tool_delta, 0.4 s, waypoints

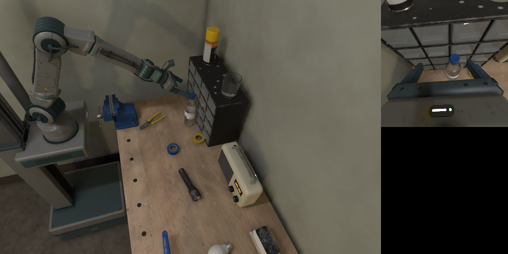R 11 704 868, 76 60 24, 31 0 -95, 110. Camera 947, 5 76 65, 100 -7 0

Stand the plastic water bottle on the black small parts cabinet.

R440533511501498500500
